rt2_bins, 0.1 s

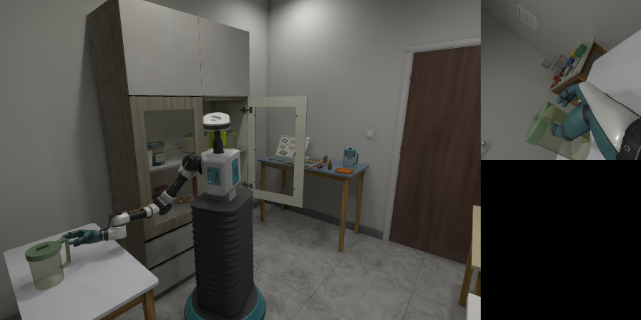R 649 -490 928, 100 -2 9, -2 -100 1, 44, tips 15 18 124, 24 76 126, 6 76 125, -10 40 66, -21 39 60. Base. Camera 1318 678 1558, -90 -37 -23, -38 92 -1

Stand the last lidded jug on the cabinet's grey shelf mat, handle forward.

0 134 128 128 128 128 128 138 128 128 128 128 128 128 128 128 128 128 128 128 128 128 128 128 128 128
